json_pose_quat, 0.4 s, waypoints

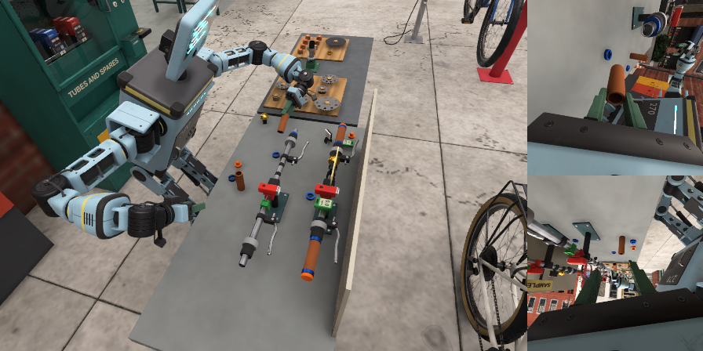R 358 -432 229, 17 78 -60, -97 1 -25, 52. L 470 258 123, -28 -83 -47, -25 -41 88, 30. Base. Camera 804 -928 987, -26 65 -72, 95 31 -6
{"right": {"position": [0.358, -0.432, 0.229], "rotation": [0.388, -0.666, 0.597, 0.223], "gripper": 0.052}, "left": {"position": [0.470, 0.258, 0.123], "rotation": [0.510, 0.838, -0.186, -0.057], "gripper": 0.030}, "base": [0.000, 0.000, 0.000]}

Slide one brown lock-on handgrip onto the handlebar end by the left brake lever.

{"right": {"position": [0.357, -0.432, 0.229]}, "left": {"position": [0.545, 0.244, 0.129], "rotation": [0.687, 0.704, -0.182, 0.006], "gripper": 0.000}}
